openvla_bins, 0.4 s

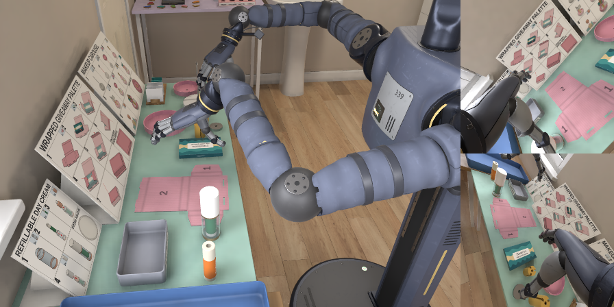R -31 -226 1260, 0 82 57, -69 41 -59, 96, tips 15 -20 120, 21 112 121, 4 112 122, -13 113 118, -28 109 99. L -102 -23 971, 0 81 58, 98 11 -16, 96, tips 15 36 106, 21 -130 107, 4 -130 108, -13 -131 105, -31 -125 84. Base. Camera 778, 0 -81 -58

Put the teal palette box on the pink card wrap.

110 168 142 128 80 95 255 128 128 128 128 128 128 128 128 128 128 128 128 128 128 128 129 158 173 127 149 142 255 128 128 128 128 128 128 128 128 128 128 128 128 128 128 128 128 128 128
